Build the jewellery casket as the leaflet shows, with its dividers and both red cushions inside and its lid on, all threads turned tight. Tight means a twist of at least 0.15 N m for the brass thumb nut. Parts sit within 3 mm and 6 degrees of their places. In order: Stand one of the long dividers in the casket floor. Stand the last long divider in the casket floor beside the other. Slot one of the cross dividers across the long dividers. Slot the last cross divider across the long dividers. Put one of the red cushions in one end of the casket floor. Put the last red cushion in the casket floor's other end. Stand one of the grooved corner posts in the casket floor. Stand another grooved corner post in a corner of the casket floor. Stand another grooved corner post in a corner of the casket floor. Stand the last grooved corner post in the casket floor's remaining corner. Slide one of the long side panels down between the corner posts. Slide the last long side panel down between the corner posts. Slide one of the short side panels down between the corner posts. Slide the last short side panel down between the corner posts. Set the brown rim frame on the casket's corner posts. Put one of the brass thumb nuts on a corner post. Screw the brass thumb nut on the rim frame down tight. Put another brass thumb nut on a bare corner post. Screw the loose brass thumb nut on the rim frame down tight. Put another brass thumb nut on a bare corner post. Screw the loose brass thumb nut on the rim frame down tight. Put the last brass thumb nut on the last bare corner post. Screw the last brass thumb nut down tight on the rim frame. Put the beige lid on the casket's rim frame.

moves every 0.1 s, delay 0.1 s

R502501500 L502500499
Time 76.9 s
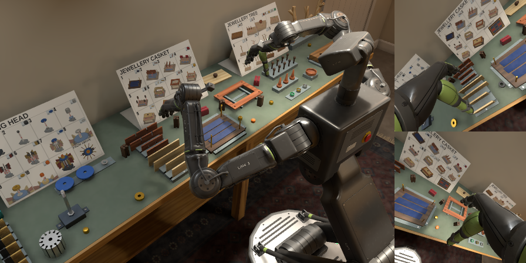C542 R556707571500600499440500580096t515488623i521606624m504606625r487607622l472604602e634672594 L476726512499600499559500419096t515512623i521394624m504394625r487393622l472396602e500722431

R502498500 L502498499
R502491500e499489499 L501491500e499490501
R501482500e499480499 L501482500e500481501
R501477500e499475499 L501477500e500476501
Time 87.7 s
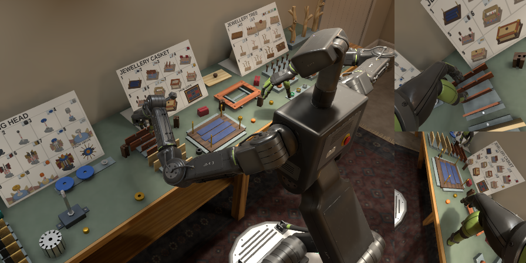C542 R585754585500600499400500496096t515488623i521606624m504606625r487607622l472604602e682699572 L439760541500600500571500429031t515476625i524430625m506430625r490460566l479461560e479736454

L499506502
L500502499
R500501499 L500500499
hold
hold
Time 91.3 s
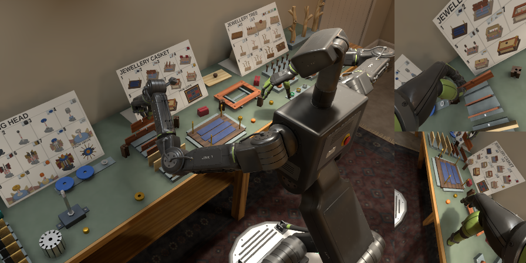C542 R585754585500600499400500496096t515488623i521606624m504606625r487607622l472604602e682699572 L446744544502600497572496430003t515463625i524446626m507445626r490460563l479461558e478729462

L556501508496500496500
L556501508496500496500
L555501507496500496500
L555501507496500496500
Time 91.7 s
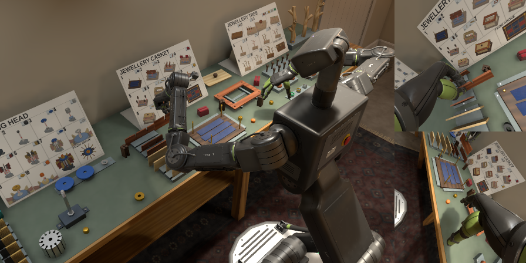C542 R585754585500600499400500496096t515488623i521606624m504606625r487607622l472604602e682699572 L473744549507599491571488431003t515463625i524446626m507445626r490460563l479461558e482732469

L555501507496500496500e510497523
L555500508496501496500e504486521
L554500507496501497500e501479521
L553501506496500497500e502477522
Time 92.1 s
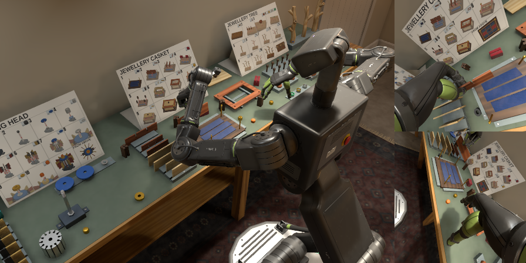C542 R585754585500600499400500496096t515488623i521606624m504606625r487607622l472604602e682699573 L494744552512598486570482431003t515463625i524446626m507445626r490460563l479461558e485728478

L551501506496500496500e504476523
L542501505497500496500e504476520
L532503504498500497500e503481514
L519510502499500498500e501486508
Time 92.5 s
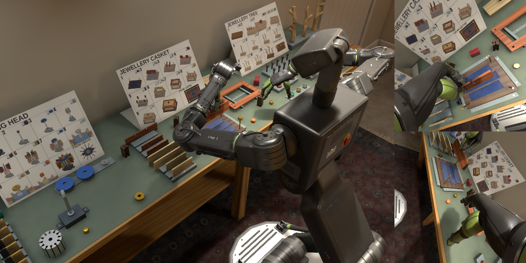C542 R585754585500600499400500496096t515488623i521606624m504606625r487607622l472604602e682700573 L514744555516597481570476433003t515463625i524446626m507445626r490460563l479461558e486719486

L509516500499500498500e498492501
L503520498498500498500e497493499
L500520499e497495498
L500521499499500499500e498501497
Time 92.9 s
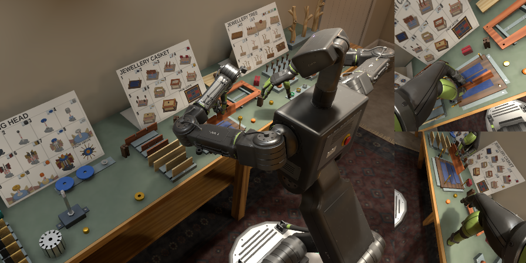C542 R585754585500600499400500496096t515488623i521606624m504606625r487607622l472604602e682700573 L518752555518596478569472433003t515463625i524446626m507445626r490460563l479461558e485717486

L500521499499500498500e500505498
L500522499
L500520499499500499500
L500519498
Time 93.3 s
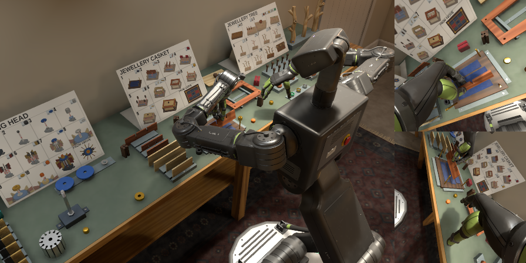C542 R585754585500600499400500496096t515488623i521606624m504606625r487607622l472604602e682700573 L518761555520595477569470434003t515463625i524446626m507445626r490460563l479461558e486720485

L500517498
L499510499
hold
L500501499
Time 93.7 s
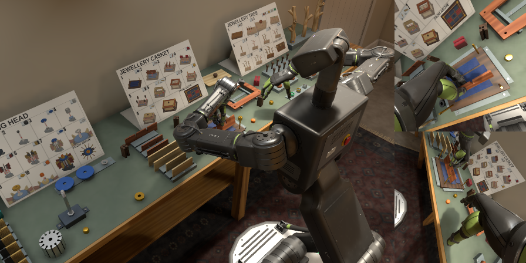C542 R585754585500600499400500496096t515488623i521606624m504606625r487607622l472604602e682700573 L518766555520595476569469434003t515463625i524446626m507445626r490460563l479461558e486723484

hold
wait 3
L499501499499500499500
L498502500499501499500
L496504501500501499500
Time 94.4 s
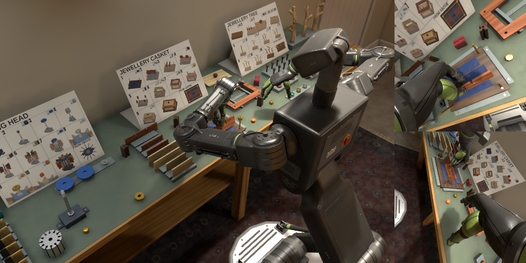C542 R585754585500600499400500496096t515488623i521606624m504606625r487607622l472604602e682700573 L517766556521595475568468434003t515463625i524446626m507445626r490460563l479461558e486723484

L496505501500501498500
L496504501499501498500
L496504502
L497504502
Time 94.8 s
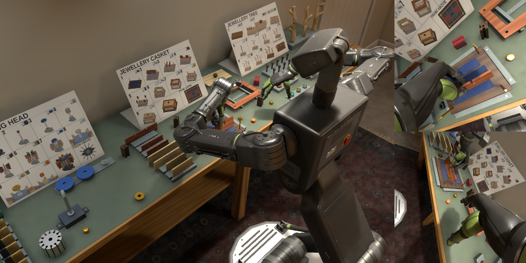C542 R585754585500600499400500496096t515488623i521606624m504606625r487607622l472604602e682700573 L516768557522594474566466433003t515463625i524446626m507445626r490460563l479461558e486723484

L498504501
L498503501
L498503500
L499503500501500501500
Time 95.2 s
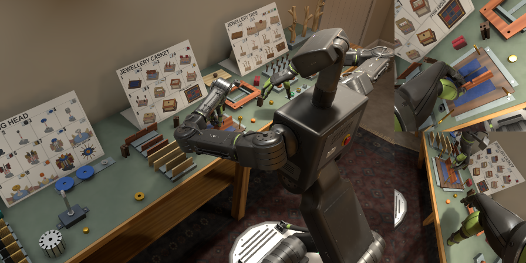C542 R585754585500600499400500496096t515488623i521606624m504606625r487607622l472604602e682700573 L515769558522594474566466433003t515463625i524446626m507445626r490460563l479461558e487724484

L500502498503500503500
L503500496507500506500
L505500493510500508500
L505501492510500509500
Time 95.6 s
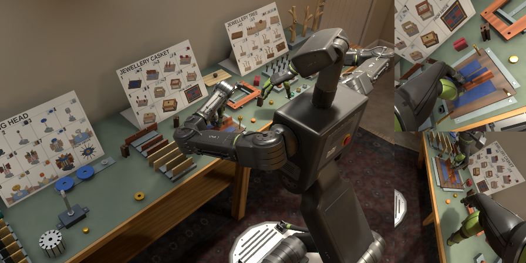C542 R585754585500600499400500496096t515488623i521606624m504606625r487607622l472604602e682700573 L516769557514597483569478431003t515463625i524446626m507445626r490460563l479461558e485725482

L505501493510500509500
L505501494509500508500
L504501494508500507500
L503501495505501504500e498498498
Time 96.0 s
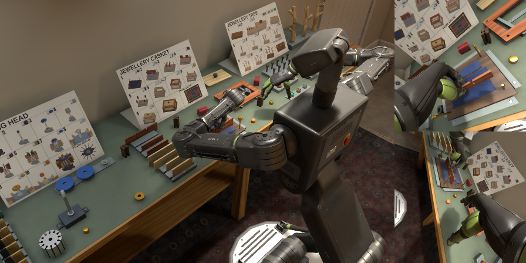C542 R585754585500600499400500496096t515488623i521606624m504606625r487607622l472604602e682700573 L517769555501600497570497429003t515463625i524446626m507445626r490460563l479461558e485727479

L502501497
L500501499501500500500
L500501499
hold
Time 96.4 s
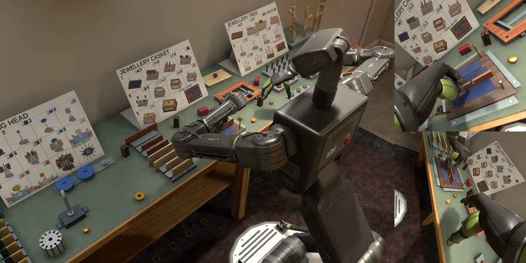C542 R585754585500600499400500496096t515488623i521606624m504606625r487607622l472604602e682700573 L517769555501600498570498428003t515463625i524446626m507445626r490460563l479461558e484726479

hold
hold
Lt500498499
Lt500499500i500501500m500501500
Lt500501500i500499500m500499500
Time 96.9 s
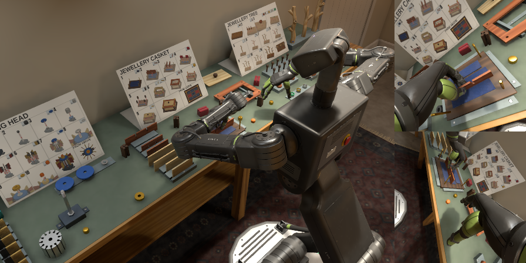C542 R585754585500600499400500496096t515488623i521606624m504606625r487607622l472604602e682700573 L517769555501600498570498428003t515464625i524446626m507445626r490460563l479461558e484726479

Lt500503500i500496500m500496500
Lt500505500i501491501m500493500
Li500494500r500500501l500500501
Lt500501500m500497500r500500502
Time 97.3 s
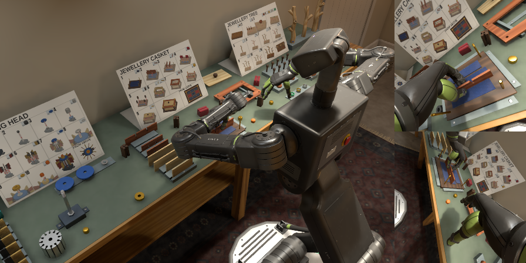C542 R585754585500600499400500496096t515488623i521606624m504606625r487607622l472604602e682700573 L517769555501600498570498428015t515468625i524439626m507439626r490460564l479461558e484726479

hold
Ll500500501
Lr500500501
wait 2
L500490499t500506500i500494500m500494500
L500478499t500509500i500491500m500492500
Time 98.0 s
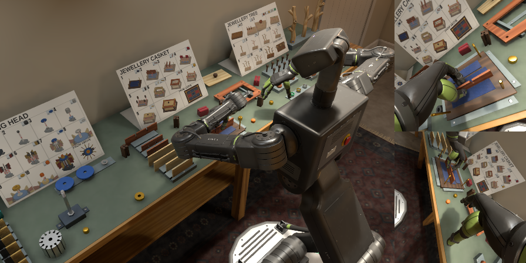C542 R585754585500600499400500496096t515488623i521606624m504606625r487607622l472604602e682700573 L517766555501600498570498428019t515470625i524436626m507436626r490460566l478461559e484726479

L499465499
L495460499
L478469498e490479495
L458485497500499501500e484484481
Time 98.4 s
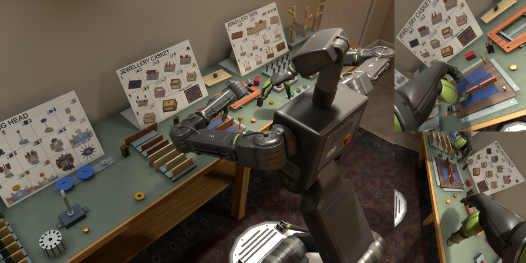C542 R585754585500600499400500496096t515488623i521606624m504606625r487607622l472604602e682700573 L514753555501600498570498428031t515476625i524430626m507431626r490460566l478461559e481718479

L447495496e483489474
L445500496e485493472
L445501497e487494473
L446501497
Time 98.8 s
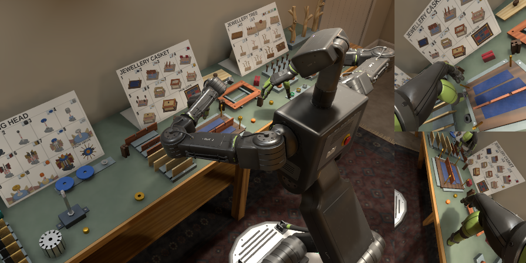C542 R585754585500600499400500496096t515488623i521606624m504606625r487607622l472604602e682699573 L487752553501600498570498429031t515476625i524430626m507431626r490460566l478461559e475715467

L446501497
L446500497501499501500
L445500496
L445501496
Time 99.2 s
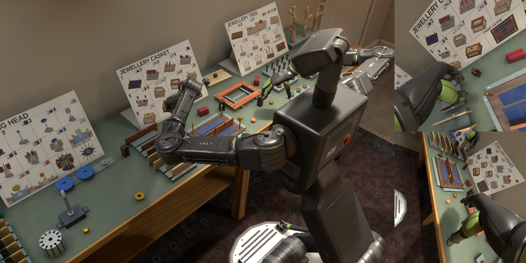C542 R585754585500600499400500496096t515488623i521606624m504606625r487607622l472604602e682699572 L464752552500600498571499430031t515476625i524430626m507431626r490460566l478461559e472714460

L445501496
L446500497e498493497
L446500497501499501500e499492501
L448502497e500493506
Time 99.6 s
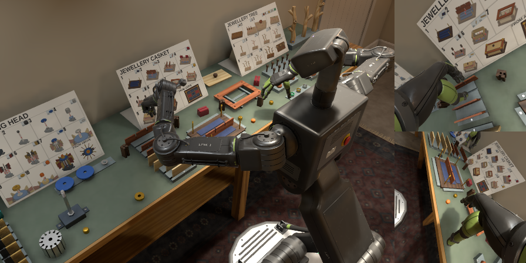C542 R585754585500600499400500496096t515488623i521606624m504606625r487607622l472604602e682699572 L443751551500600499571499430031t515476625i524430626m507431626r490460566l478461559e471711459

L459511497
L471519497
L486521498501500501500
L496519499
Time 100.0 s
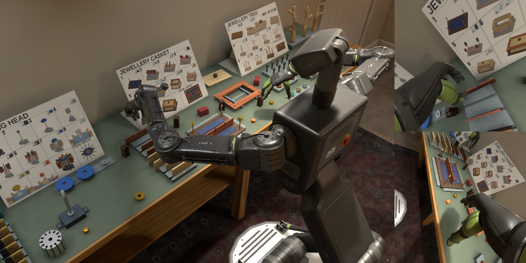C542 R585754585500600499400500496096t515488623i521606624m504606625r487607622l472604602e682700572 L430758550500600499571499430031t515476625i524430626m507431626r490460566l478461559e472713461

L501512499
hold
hold
hold
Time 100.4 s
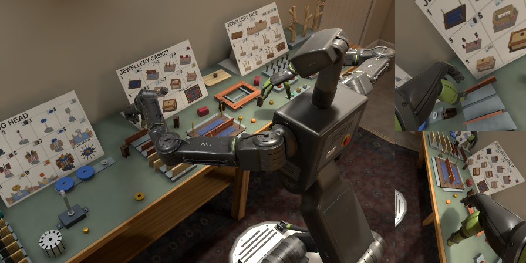C542 R585754585500600499400500496096t515488623i521606624m504606625r487607622l472604602e682699572 L430760550499600499571500430031t515476625i524430626m507431626r490460566l478461559e473714461

hold
L501505499t500493500i500506500m499506500
L501511499501500499500
L501515500t500493500i500506500m500506500
L501517500t500495500i500507500m500506500
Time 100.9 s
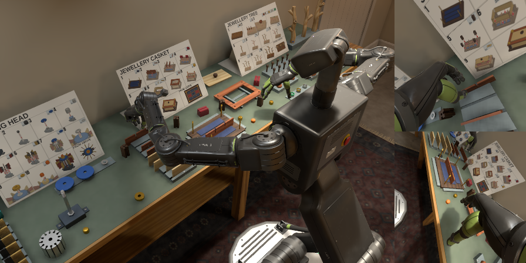C542 R585754585500600499400500496096t515488623i521606624m504606625r487607622l472604602e682700572 L430764550500600500571500430019t515470625i524436626m506436626r490460566l478461559e473716461

L501517500t500495500i500506500m500506500
L501516499t500495499i500507499m500506499
L500512499t500494499i500507499m500506499
L500509498t500495500i500506500m500506500
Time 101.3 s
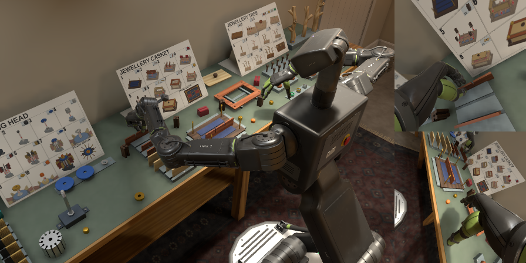C542 R585754585500600499400500496096t515488623i521606624m504606625r487607622l472604602e682700572 L430771551500600500571500430003t515463624i524445625m506444625r490460566l478461559e474719462

Li500505500m500505500
L500502499t500499499i500500499m500501499
Lr500500499l500500499
Lr500499498
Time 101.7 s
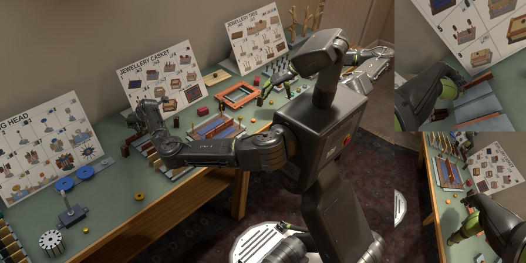C542 R585754585500600499400500496096t515488623i521606624m504606625r487607622l472604602e682700572 L430772551500600500571500430003t515464624i524446625m506445625r490460565l478461559e474720462

Lt501498499l501500498
L501498499
L501489498r500500499
L500478499t500498500
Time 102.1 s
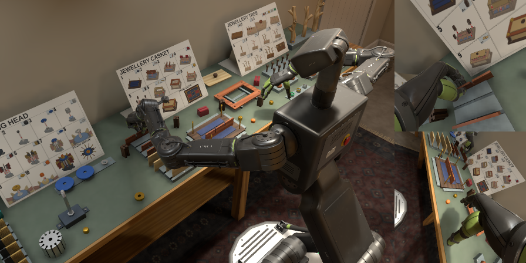C542 R585754585500600499400500496096t515488623i521606624m504606625r487607622l472604602e682700572 L430769551500600500571500430003t515463624i524445625m506445625r490459564l479461557e474719461

L499466499
L500456499i499501500
L503450500e495475502
L510453501499500499500e496474505
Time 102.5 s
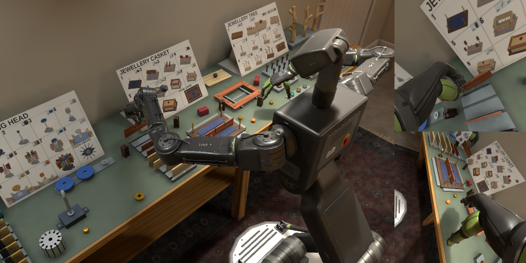C542 R585754585500600499400500496096t515488623i521606624m504606625r487607622l472604602e682699572 L430752551500600500571500430003t515463624i523445625m506445625r490459563l479461557e472711461

L527470503497500497500
L545489506496500497500
L553499508496500497500
L554501508496500497500
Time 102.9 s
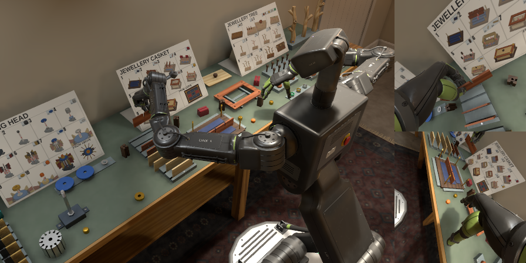C542 R585754585500600499400500496096t515488623i521606624m504606625r487607622l472604602e682699572 L447744553504600496572494430003t515463624i523445625m506445625r490459563l479461557e472708463

L554501508496500496500
L554500508496500496500e506497518
L554500508496500496500e507495520
L554500508496500496500
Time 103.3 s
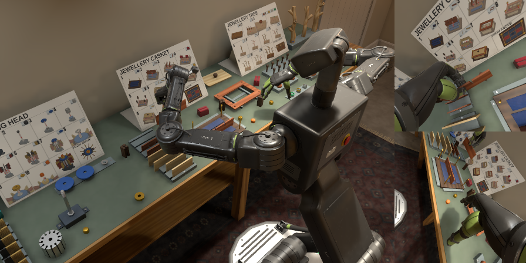C542 R585754585500600499400500496096t515488623i521606624m504606625r487607622l472604602e682699572 L470744557509599490571487431003t515463624i523445625m506445625r490459563l479461557e474707469

L554501508496500496500
L553500508496500497500
L552500507496500497500
L549500506497500497500
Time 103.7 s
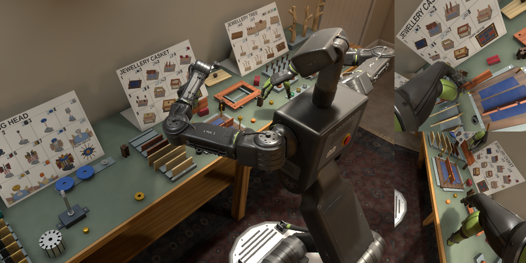C542 R585754585500600499400500496096t515488623i521606624m504606625r487607622l472604602e682699572 L494744561513598485571480432003t515463624i523445625m506445625r490459563l479461557e480708480

L542501505497500497500e514497522
L532503504498500497500e512498518
L520509502498500498500e508500511
L510516500e506506507
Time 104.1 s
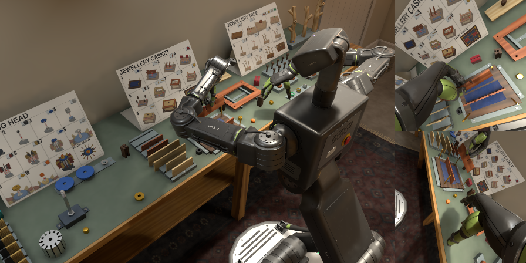C542 R585754585500600499400500496096t515488623i521606624m504606625r487607622l472604602e682700573 L509746564517597481570474433003t515463624i523445625m506445625r490459563l479461557e484708487

L504519500499500498500e503508502
L501521499499500498500
L500521499499500499500
L499520499499500499500
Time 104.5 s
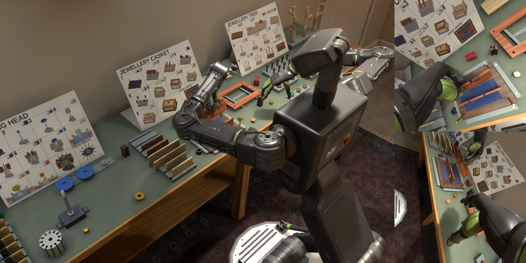C542 R585754585500600499400500496096t515488623i521606624m504606625r487607622l472604602e682700573 L509755564519596479569472434003t515463624i523445625m506445625r490459563l479461557e485713488

L500520499499500499500
L500520499499500499500
L500519498499500499500
L500517498
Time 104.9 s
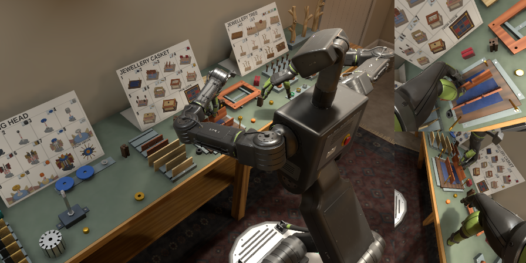C542 R585754585500600499400500496096t515488623i521606624m504606625r487607622l472604602e682700573 L509762564520595477569470434003t515463624i523445625m506445625r490459563l479461557e486717487

L500510499
hold
hold
hold
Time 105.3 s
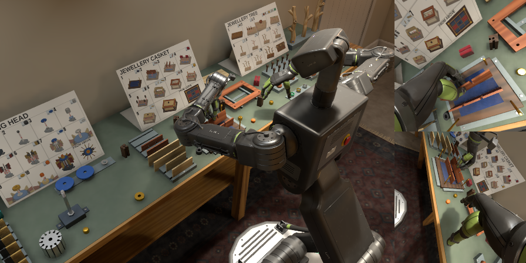C542 R585754585500600499400500496096t515488623i521606624m504606625r487607622l472604602e682700573 L509765564520595477569469434003t515463624i523445625m506445625r490459563l479461557e487718487

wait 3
L500502499500501499500
L500504499500503498500
L500506499500504498500
L500506499500503498500
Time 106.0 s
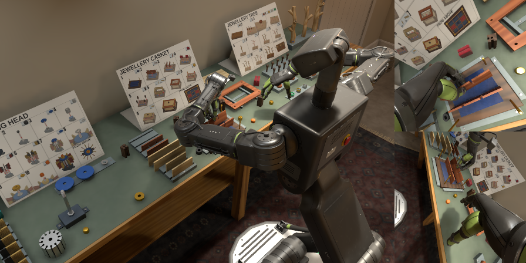C542 R585754585500600499400500496096t515488623i521606624m504606625r487607622l472604602e682700573 L509766564522595476566468432003t515463624i523445625m506445625r490459563l479461557e487719487

L500506499500503498500
L499505499
L498504500500501499500
L498504501
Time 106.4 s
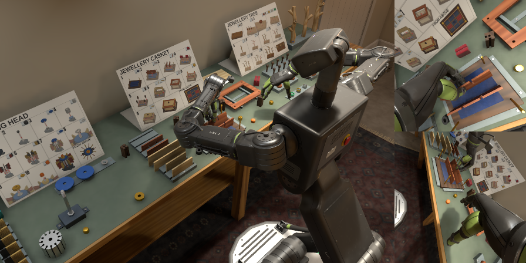C542 R585754585500600499400500496096t515488623i521606624m504606625r487607622l472604602e682700573 L509768564523594475563466430003t515463624i523445625m506445625r490459563l479461557e487720486

L499503501
L499503500501500501500
L500502499503500502500
L502501496506500504500
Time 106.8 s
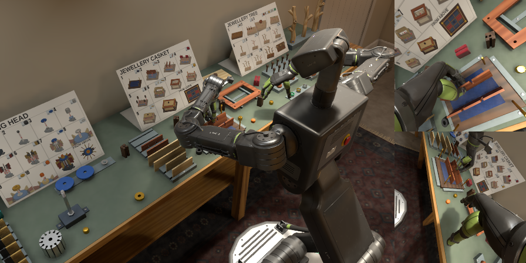C542 R585754585500600499400500496096t515488623i521606624m504606625r487607622l472604602e682700573 L509769565522595477563468429003t515463624i523445625m506445625r490459563l479461557e487721486

L504500494509500507500
L505500493510500509500
L505501493510500509500
L505501493509500509500e496499494
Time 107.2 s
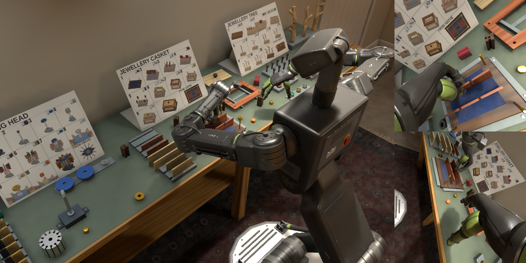C542 R585754585500600499400500496096t515488623i521606624m504606625r487607622l472604602e682700573 L510769563510599490566486426003t515463624i523445625m506445625r490459563l479461557e484722482

L505501493508500508500
L504500495507500505500
hold
L500501498501500501500
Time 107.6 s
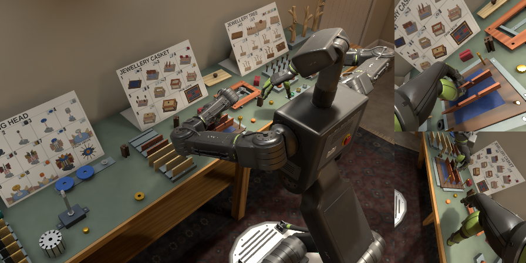C542 R585754585500600499400500496096t515488623i521606624m504606625r487607622l472604602e682699573 L511769562502600500567499426003t515463624i523445625m506445625r490459563l479461557e483723480

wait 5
Lt499499500i500501500
Lt500499500i500501500m500501500
Lt500502500i500498500m500498500
Lt500504500i500496500m500496500
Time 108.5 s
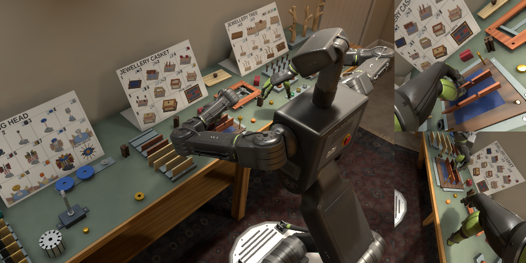C542 R585754585500600499400500496096t515488623i521606624m504606625r487607622l472604602e682699573 L511769562501600500567499426003t515464625i523445625m506445625r490459563l479461557e483723480

Li500496500m500496500
Lt500502500i500496500m500496500r500500501l500500501
Lr500500502
Ll500500502
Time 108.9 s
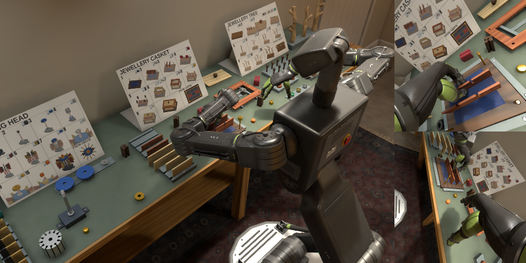C542 R585754585500600499400500496096t515488623i521606624m504606625r487607622l472604602e682699573 L511769562501600500567499426012t515467624i523440625m506440625r490459565l479461558e483723480

hold
Lr500500501
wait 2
L500492499
L500482499
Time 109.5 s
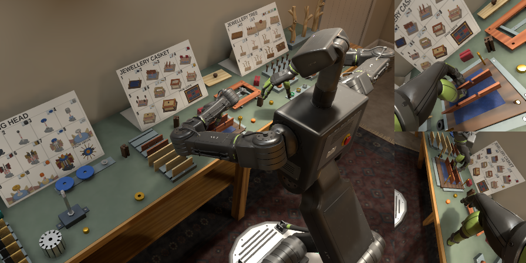C542 R585754585500600499400500496096t515488623i521606624m504606625r487607622l472604602e682699573 L511767562501600500567499426013t515467624i523440625m506439625r490459566l479461559e483722480

L500474499
L500472499
L500476499
L500483499
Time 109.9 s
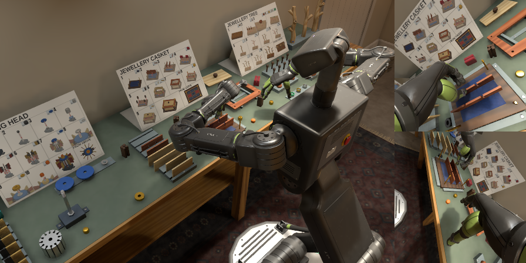C542 R585754585500600499400500496096t515488623i521606624m504606625r487607622l472604602e682699573 L511757562501600500567499426013t515467624i523440625m506439625r490459566l479461559e482717481

L500492499
hold
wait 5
Lt500502500i500497501
Lt500511502i500486503m499507494
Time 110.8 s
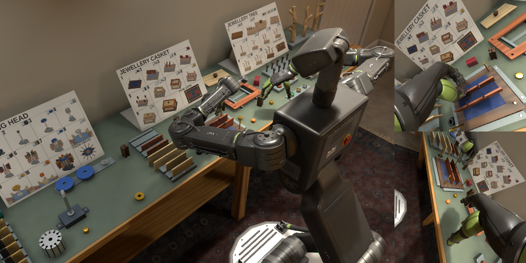C542 R585754585500600499400500496096t515488623i521606624m504606625r487607622l472604602e682699573 L511755562501600500567499426013t515467624i523439625m506439625r490459566l479461559e482716481

Lt500526502i497471502m499518476
Lt500537500i494464499m499515461
Lt501532497i494471496m501507462
Lt500521496i494483496m501501478
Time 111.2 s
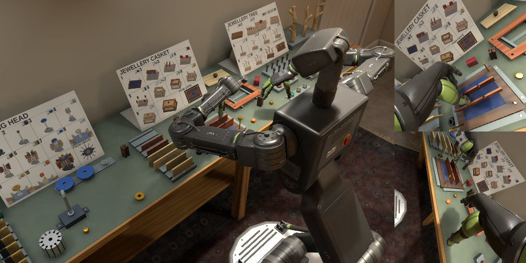C542 R585754585500600499400500496096t515488623i521606624m504606625r487607622l472604602e682699573 L511755562501600500567499426060t515503626i518400626m505457586r490459566l479461559e482716481

Lm501501491
Lm500500495
hold
L496497497t500489501i500512501e497492499
